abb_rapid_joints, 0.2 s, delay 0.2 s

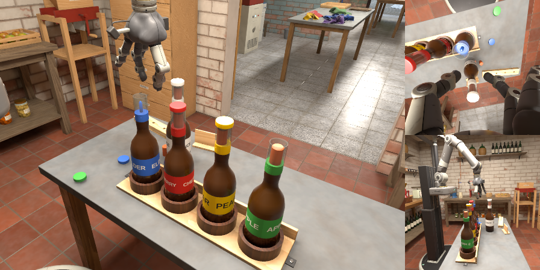R joints 8 18 -10 122 -1 45 -116, 495 -115 337, 5 5 -100, 20 98 6, 50, tips 0 -38 175, 30 123 159, 0 36 178, -30 124 158. Torso joints 877. Camera -15 -685 612, 68 51 -52, 61 -79 3
MoveAbsJ [7.7,17.8,-10.3,122.1,-1.1,45.1,-115.8], vmax, fine, tool0;
g_MoveTo 50.4;
Set_thumb [0.0,-37.9,175.4];
Set_index [30.3,123.0,158.6];
Set_middle [0.0,35.8,177.9];
Set_ring [-30.3,123.7,158.0];
Set_torso [876.6];

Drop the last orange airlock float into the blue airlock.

MoveAbsJ [-0.4,28.0,-12.3,122.6,11.1,26.1,-95.8], vmax, fine, tool0;
g_MoveTo 33.2;
Set_thumb [0.0,-27.8,173.9];
Set_index [30.3,123.0,158.2];
Set_middle [0.0,19.9,174.4];
Set_ring [-30.3,122.5,158.3];
